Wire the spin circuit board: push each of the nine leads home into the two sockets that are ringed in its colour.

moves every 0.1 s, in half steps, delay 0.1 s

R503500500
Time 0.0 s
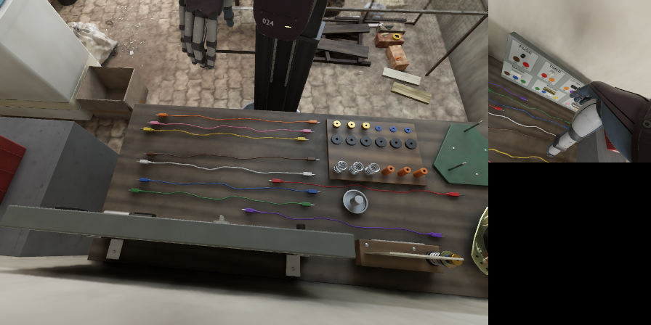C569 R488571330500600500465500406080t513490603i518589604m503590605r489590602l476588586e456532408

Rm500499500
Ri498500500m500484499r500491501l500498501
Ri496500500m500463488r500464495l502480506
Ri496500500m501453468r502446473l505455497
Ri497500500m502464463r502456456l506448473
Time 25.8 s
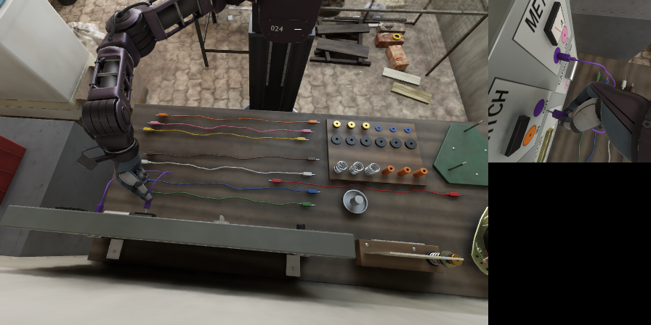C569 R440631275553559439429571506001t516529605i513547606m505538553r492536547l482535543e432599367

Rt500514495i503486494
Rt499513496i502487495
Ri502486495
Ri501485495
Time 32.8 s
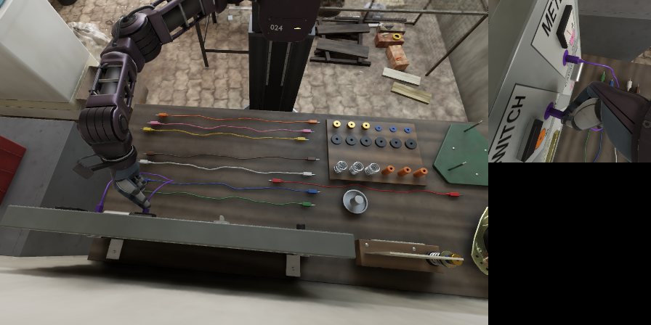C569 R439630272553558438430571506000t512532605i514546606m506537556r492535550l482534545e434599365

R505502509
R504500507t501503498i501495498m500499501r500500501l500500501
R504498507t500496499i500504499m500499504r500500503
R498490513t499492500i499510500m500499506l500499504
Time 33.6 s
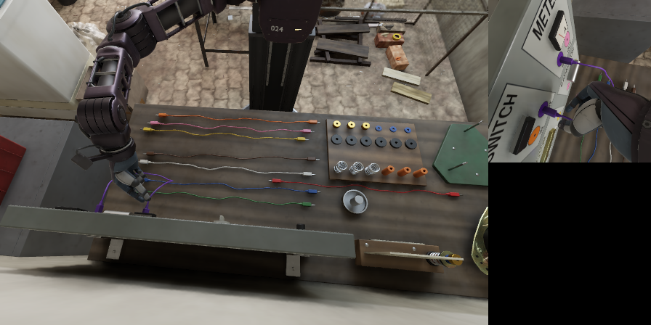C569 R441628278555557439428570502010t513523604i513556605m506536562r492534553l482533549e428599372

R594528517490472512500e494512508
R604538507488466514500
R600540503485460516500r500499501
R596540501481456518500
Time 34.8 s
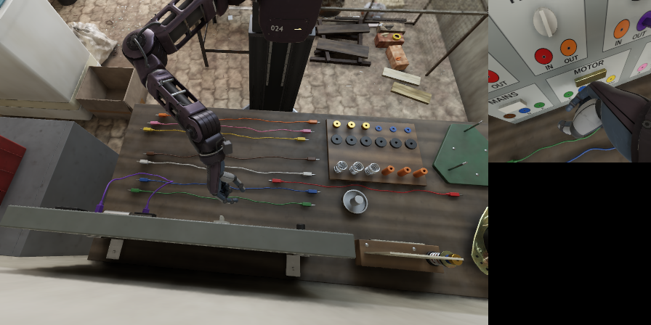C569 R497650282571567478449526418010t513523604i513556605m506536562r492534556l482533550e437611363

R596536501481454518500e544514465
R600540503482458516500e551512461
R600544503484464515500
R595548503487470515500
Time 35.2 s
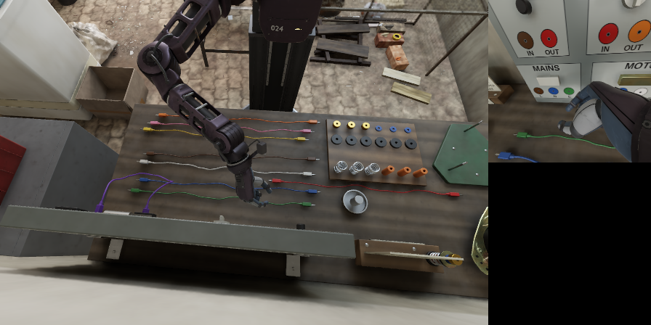C569 R518659282566574491477509403010t513523604i513556605m506536562r492534556l482533550e448615355

R586550502490476512500
R569552502493482507500
R548550502496488504500
R525536501497494503500
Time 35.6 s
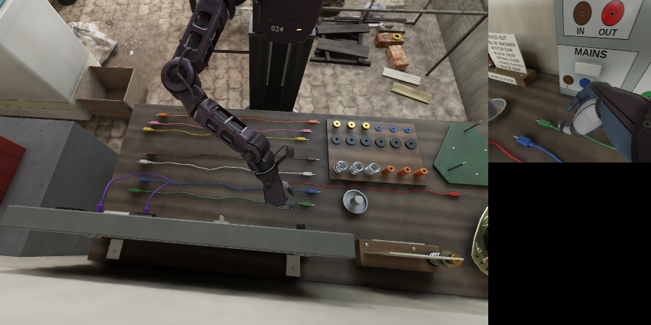C569 R534670283562579497493501400010t513523604i513556605m506536562r492534556l482533550e460622351

R513524502
R507510502
hold
R501498501
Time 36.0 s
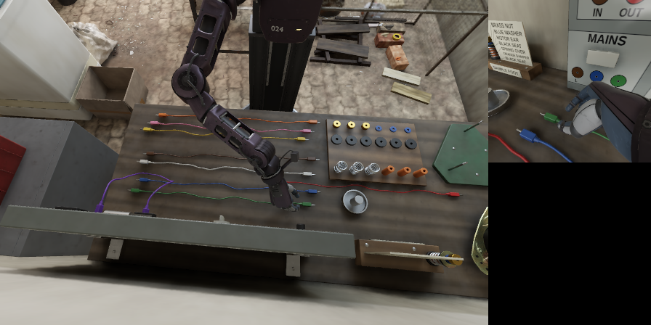C569 R536675283561579497495501400010t513523604i513556605m506536562r492534556l482533550e462624351

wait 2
R510504502
R518510499
R527518500499500501500
R530522500
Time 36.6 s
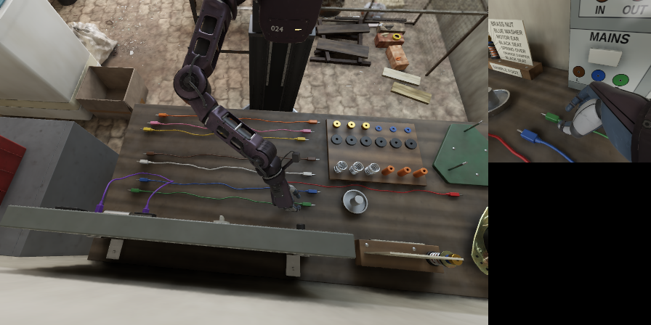C569 R539676282561579497495501400010t513523604i513556605m506536562r492534556l482533550e465626351

R524524500
R514522501t500504500i500497500e518510499
R507516502e510504499
R503510503i500497500
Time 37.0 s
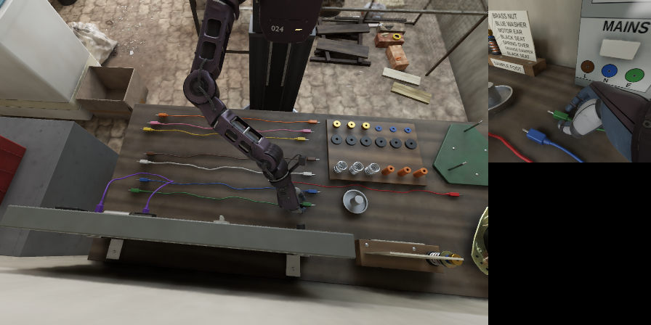C569 R543681282561579497495500400008t513525604i513555605m506536562r492534556l482533550e469628350

Rt499503500i500496500
Rt499503500
Rt499504500i500496500
Rt499504500i500495500
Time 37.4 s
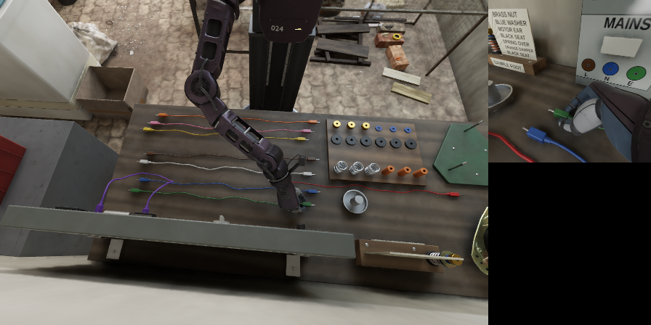C569 R543681282561579497495500400004t514527604i513552605m506536562r492534556l482533550e469628350

R501498501t499504500
R503490503t499500500i500498500
R503472503t500505498i501494498r500500499l501500499
R501456501t501507497i501493497m500500497r500500497l501500498
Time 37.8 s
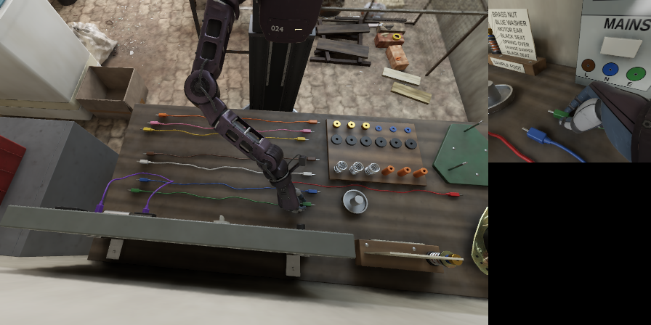C569 R543680282561579497495500400002t513528605i513550606m506536562r492534556l482533550e468627350

R501458501t501505498i501496498
R501468501t501506499i501495499l500500498
R501482501m500500498r500501498l500500498
hold
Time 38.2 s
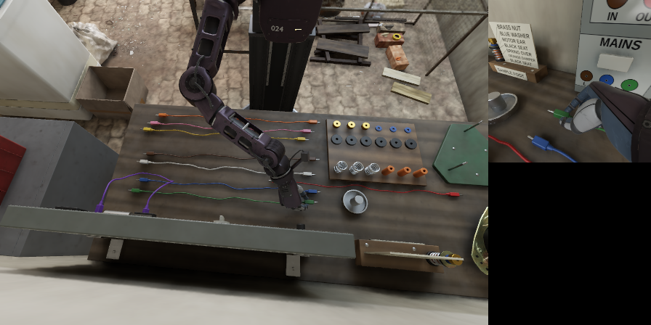C569 R543672282561579497495500400001t513529604i513550606m506536559r492533553l482533548e466624349

hold
hold
R503486503500502500500t501507498i501492498m500500499l500501499
R501472501503504497500t501511497i502488496m500500498r500501498
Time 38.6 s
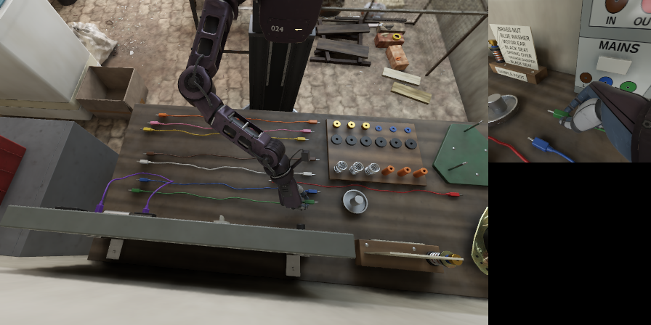C569 R543671282561579497494500400001t513530605i513550606m506536558r492534551l482533547e466623349

R490458501510514488500t501511496m500500497r500500498l500501498
R479452500518526478500t501513496i502487496r500500498e473486506
R469458501525534474500m500500498r499500498l500501498e470488509
R466468501528536472500e470496511
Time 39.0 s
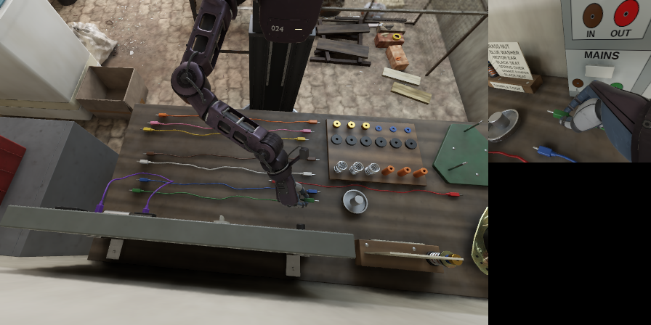C569 R538662282570571495479514403000t513530605i514549606m506536555r492535549l482534545e461620350

R466480501528538469500
R466488501527538470500m500501498r500501499l500501499
R469492501528538472500
R470498503528536472500
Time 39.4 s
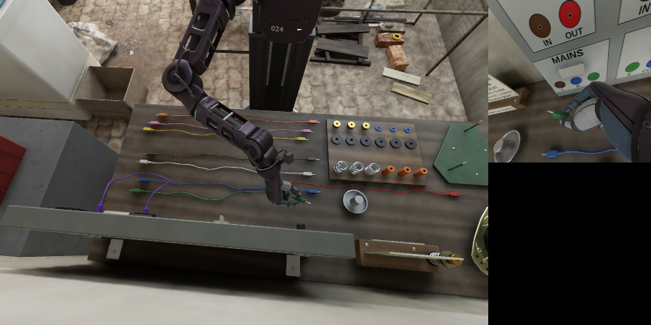C569 R531659282582555486459541419000t513530605i514549606m506537553r491536548l482535543e455623354

R473502503527536470500
R473508503527538470500
R474512502528538472500e488514514
R476514503528536472500e490512512
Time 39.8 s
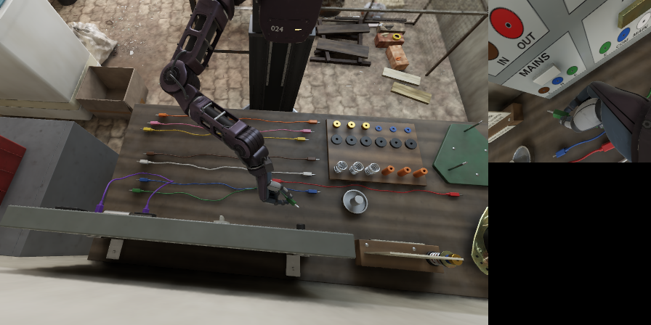C569 R525660281587540472451566442001t513530605i514549606m506537553r491536548l482536543e452627357

R476516503527536470500
R477520502527538470500
R476524500528538472500
R475526496528538472500t502512496i501487495r500501499
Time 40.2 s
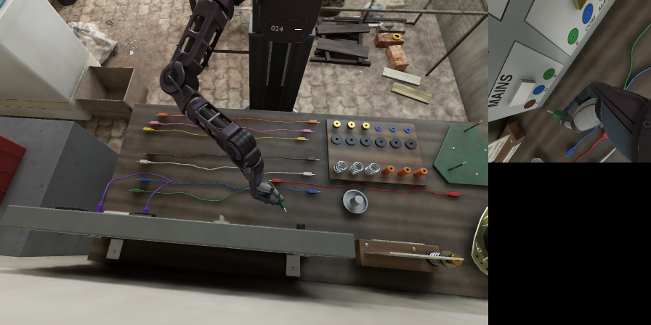C569 R519664281585529455456585472001t513530605i514549606m506537553r491536548l482536543e451631360

R474524483525536471500
R477522472524534473500t502513495i502486494
R485516463521528478500t502516494i503484493
R491506457516520485500t502518493i503482493
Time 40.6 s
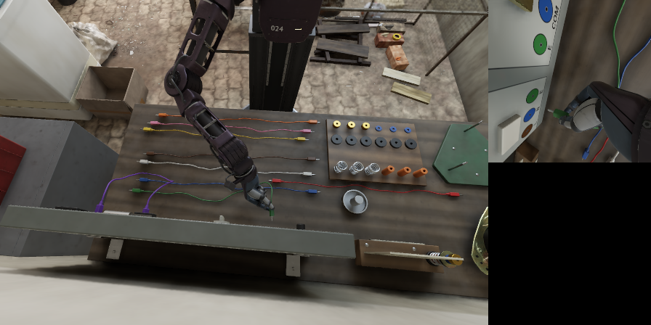C569 R514668275577522440470596497000t514530605i513549606m506537553r492537547l482536543e454634360

R496500463509510492500t502520492i504480492
R500498476t502522490i504478490
R500498489t502520492i504480491
R501498499499502501500t501513496i502487495l500500499
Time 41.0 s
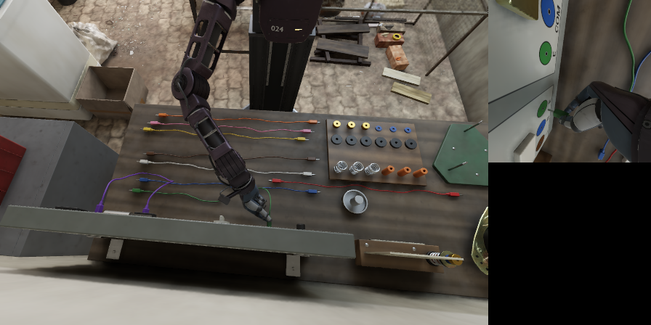C569 R513669268575522437474597503000t514531604i513549606m506537553r492537547l482536543e459633357

R501498501t501511496i502488495
Rt501512496i502488496
hold
hold
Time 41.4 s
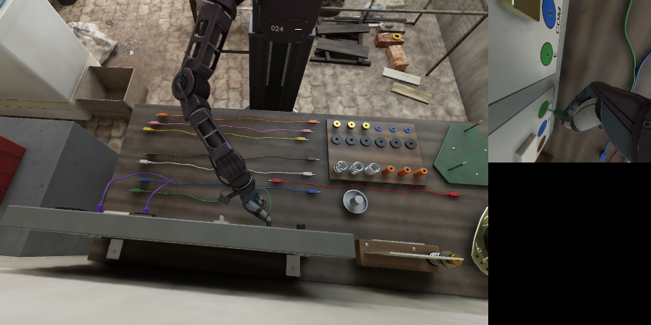C569 R513669268574522437474597503001t514530605i513549606m506537553r492537547l481536542e459633357

R501498499494500500500e496496501
R500498497490500501500
R500498497493500501500
R502498496
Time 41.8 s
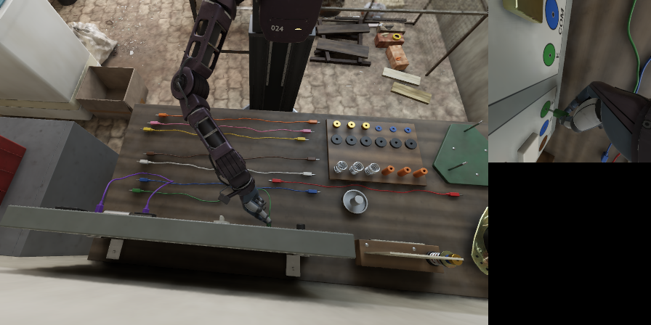C569 R512668268574519436474596498001t514530605i513549606m506537553r492537547l481536542e458633357

R503498494
R503498494
R500498492
R500496489
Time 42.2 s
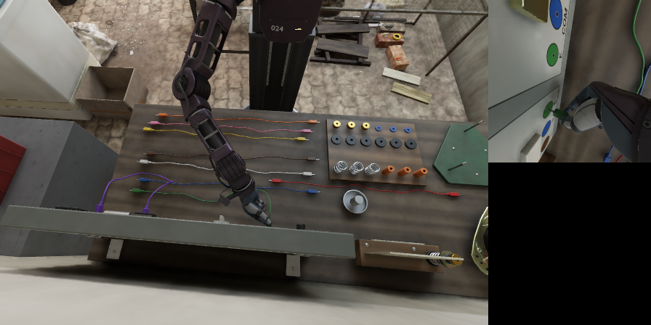C569 R512668266574519436474596498001t514530605i513549606m506537553r492537547l481536542e460632356

R502496487
R502498487t502514495i503485494
R502498490t502516494i503482493
Rt502519493i503480492
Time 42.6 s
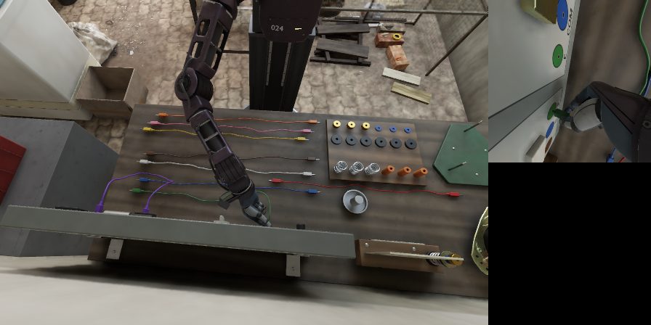C569 R512668264574519436474596498000t513530605i513549606m506537553r492537547l481536542e461632355

Rt503521491i504478490
Rt503523490i504476488
Rt504523490i501474487
Rt505523490
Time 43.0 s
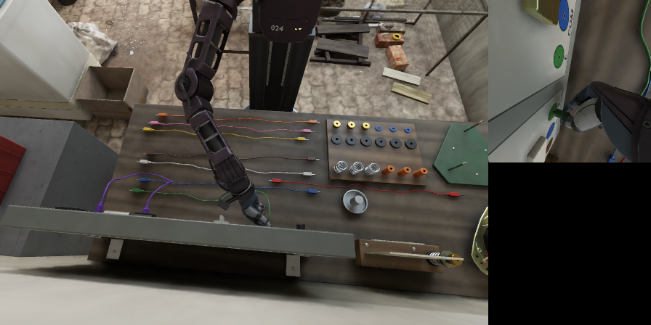C569 R512668264574519436474596498000t512531604i514549606m506537553r492537547l481536542e462632355

Ri504475488
hold
hold
hold
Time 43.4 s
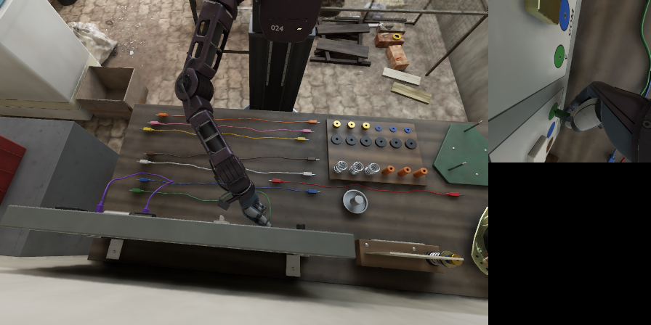C569 R512668264574519436474596498000t512531604i513549606m506537553r492537547l481536542e462632355

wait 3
R503500503t504517494i503482493
R501500507t501505499i501495499
R502500509t500499500i500501500
R504502513503500500500t500497500i500503500
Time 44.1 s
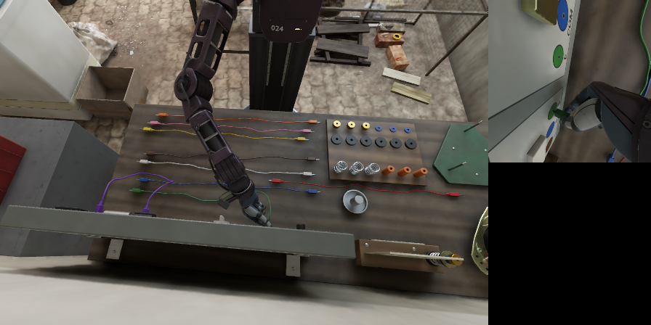C569 R512668265574519436474596498001t513530605i513550606m506537553r492537547l481536542e461632355

R506504522506498500500t500496499i500504499
R505502526506498500500
R503502519504500499500m500500501r500500501l500500501
Rm500499504r500498503l500500502
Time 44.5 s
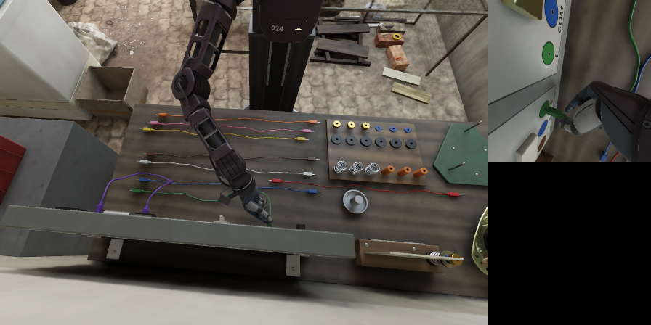C569 R513669269574521437474597502007t513526604i513554605m506537553r492537547l481536542e459633357

Ri500499500m500500505r500497504l500499503
Rm500499505r500499503l501498504
Rr500500502l501497504
Rm499500502r500500502l501499504
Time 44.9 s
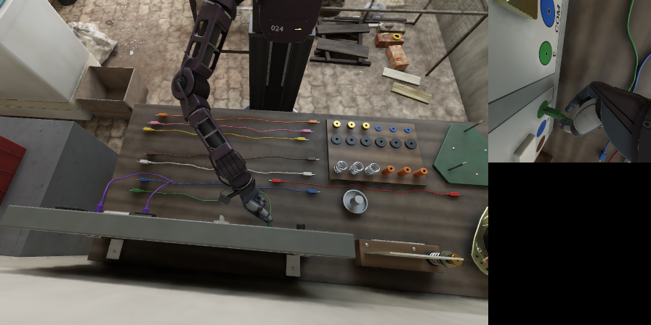C569 R513669269574521437474597502006t513526604i513553605m506536558r492535551l482533547e459633357

R503498500t500503501i500495500m499500504r500499505l501499503
R504496499
Rt500504500i500495500l500500501
R503498500t500506500i501494500
